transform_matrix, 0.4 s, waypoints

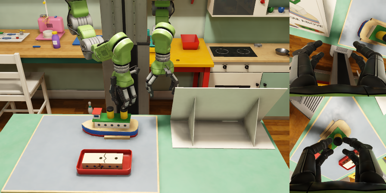R 448 32 939, 0 -1 -100, 70 71 0, 24, tips 18 -20 147, 18 20 146, -18 20 147, -18 -20 147. L 381 193 956, 0 0 -100, 25 -97 0, 79, tips 18 47 147, 18 -47 147, -18 -47 147, -18 47 147. Base. Camera 1451 144 1585, -85 -2 -52, -2 100 0
right matrix: -0.715 0.699 0.000 0.448 0.699 0.715 -0.006 0.032 -0.004 -0.004 -1.000 0.939; gripper: 0.024; thumb: 0.018 -0.020 0.147; index: 0.018 0.020 0.146; middle: -0.018 0.020 0.147; ring: -0.018 -0.020 0.147
left matrix: 0.969 0.248 0.002 0.381 0.248 -0.969 -0.001 0.193 0.001 0.002 -1.000 0.956; gripper: 0.079; thumb: 0.018 0.047 0.147; index: 0.018 -0.047 0.147; middle: -0.018 -0.047 0.147; ring: -0.018 0.047 0.147
base: 0.000 0.000 0.000

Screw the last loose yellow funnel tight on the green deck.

right matrix: -0.718 0.696 -0.002 0.443 0.696 0.718 -0.005 0.021 -0.002 -0.005 -1.000 0.954; gripper: 0.048; thumb: 0.018 -0.035 0.147; index: 0.018 0.034 0.147; middle: -0.018 0.034 0.147; ring: -0.018 -0.034 0.147
left matrix: 0.970 0.244 -0.002 0.380 0.244 -0.970 -0.003 0.193 -0.003 0.002 -1.000 0.957; middle: -0.018 -0.048 0.147
